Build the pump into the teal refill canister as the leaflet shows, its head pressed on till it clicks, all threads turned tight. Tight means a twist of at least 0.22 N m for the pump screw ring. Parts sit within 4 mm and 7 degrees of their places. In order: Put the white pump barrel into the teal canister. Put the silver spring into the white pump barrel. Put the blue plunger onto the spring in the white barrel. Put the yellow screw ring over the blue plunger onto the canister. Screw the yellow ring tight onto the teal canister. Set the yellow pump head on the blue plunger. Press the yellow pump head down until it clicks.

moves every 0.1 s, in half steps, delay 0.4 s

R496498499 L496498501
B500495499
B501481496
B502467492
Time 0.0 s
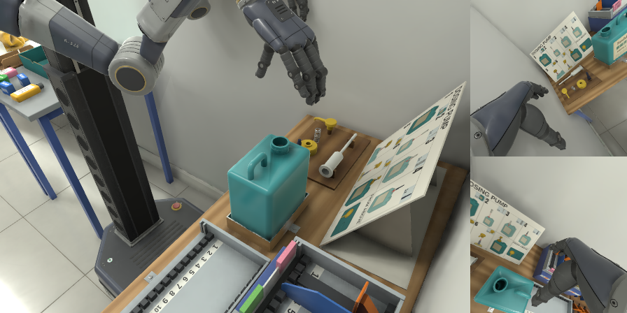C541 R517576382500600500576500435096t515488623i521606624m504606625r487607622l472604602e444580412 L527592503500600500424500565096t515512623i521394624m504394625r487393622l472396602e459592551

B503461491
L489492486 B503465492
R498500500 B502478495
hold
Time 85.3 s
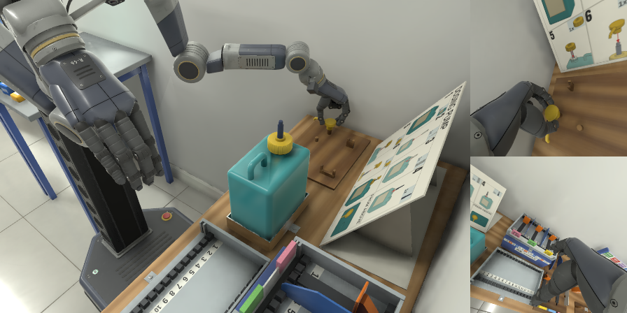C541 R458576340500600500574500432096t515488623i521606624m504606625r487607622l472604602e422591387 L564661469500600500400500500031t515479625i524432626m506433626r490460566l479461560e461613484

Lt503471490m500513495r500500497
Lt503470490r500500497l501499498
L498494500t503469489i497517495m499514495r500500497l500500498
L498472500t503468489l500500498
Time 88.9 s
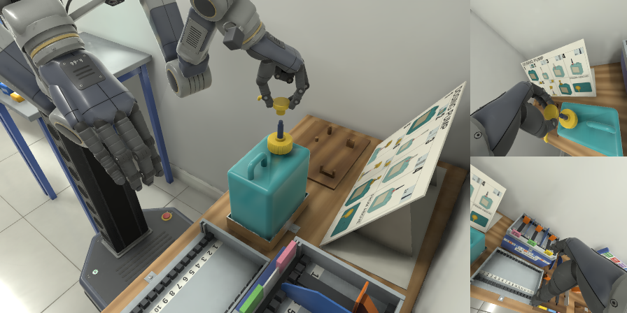C541 R458576339500600500574500432096t515488623i521606624m504606625r487607622l472604602e422591387 L516596399500600500400500499026t514475624i523434626m505434625r490457556l478459551e464603444

L498510500498502498500
L500508500
L498508500
L498510500
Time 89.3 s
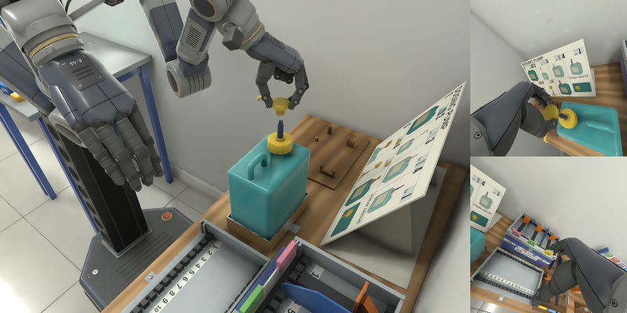C541 R458576339500600500574500432096t515488623i521606624m504606625r487607622l472604602e422591387 L516597399500600500400500500026t514475624i523434626m505434625r490457556l478459551e464603444

L498510500
L498508502
L498508502
L498508500
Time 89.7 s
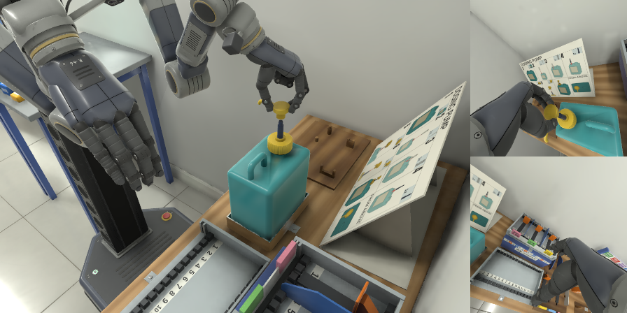C541 R458576339500600500574500432096t515488623i521606624m504606625r487607622l472604602e422591387 L516599398501600499400501501026t514475624i523434626m505434625r490457556l478459551e462604446

L498508500
L498508502500502500500
L498510502
L498512500
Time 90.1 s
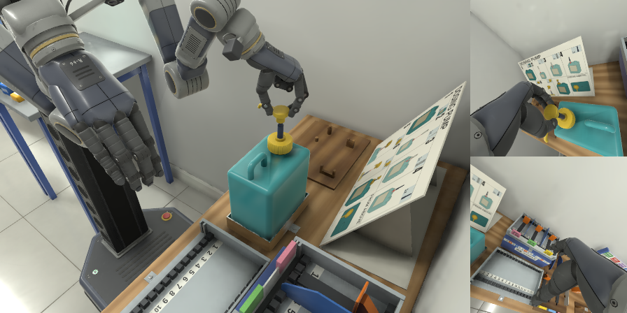C541 R458576339500600500574500432096t515488623i521606624m504606625r487607622l472604602e422591387 L517601398501600499400501501026t514475624i523434626m505434625r490457556l478459551e462605447

L498512500
L498514502
L498516502
L498518502
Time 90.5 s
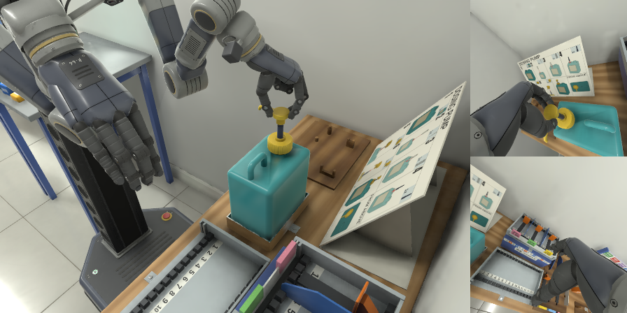C541 R458576339500600500574500432096t515488623i521606624m504606625r487607622l472604602e422591387 L517602398501600499400501501026t514475624i523434625m505434625r490457556l478459551e461606448

L498520502500500502500
L498522502
L500500500500500500500t506462484i498520493
L498500502502500502500
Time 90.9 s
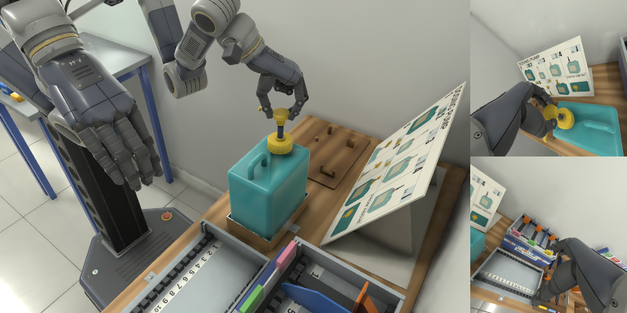C541 R458576339500600500574500432096t515488623i521606624m504606625r487607622l472604602e422591387 L517603398502600498400502501025t514475624i523434625m505434625r490457556l478459551e461606448

hold
hold
hold
hold
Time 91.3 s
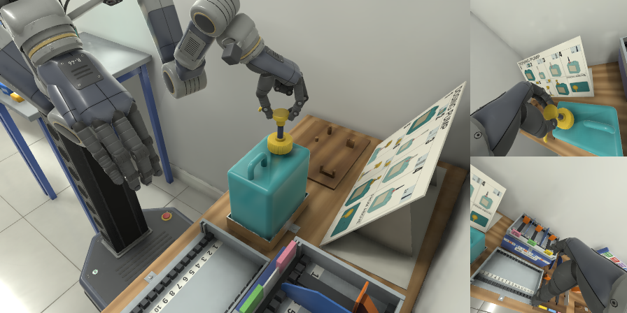C541 R457576339500600500574500432096t515488623i521606624m504606625r487607622l472604602e422591387 L517603398502600498400502501026t514475624i523434625m505434625r490457556l478459551e461606448

L498500500
hold
hold
L498500502
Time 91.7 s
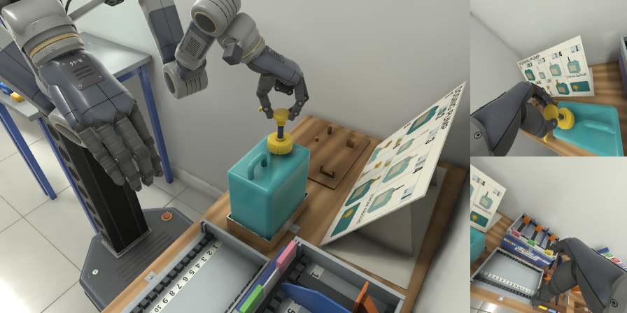C541 R458576339500600500574500432096t515488623i521606624m504606625r487607622l472604602e422591387 L517603398501600499400501501026t514475624i523434625m505434625r490457556l478459551e461606448

L498498502
hold
hold
hold
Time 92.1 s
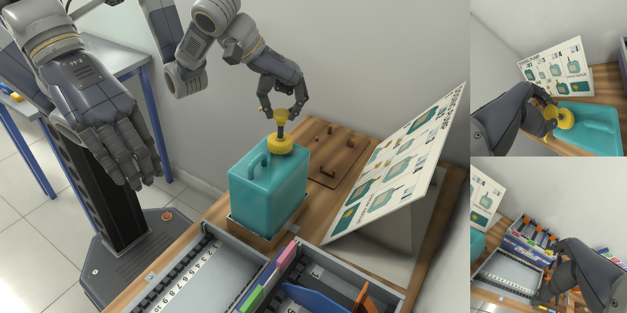C541 R458576339500600500574500432096t515488623i521606624m504606625r487607622l472604602e422591387 L517603398501600499400501501026t514475624i523434625m505434625r490457556l478459551e461606448

hold
L496500501t502478494i499512497m501510497
L496502501500500502500t500498500i500501500m500501500
Lt500501500i500499500m500499500
L498498502t500502500i499497500m499498500
L498488502t500503500i499497500m500497500
L498476500t501506500i500493500m500493500r500501502l500501501
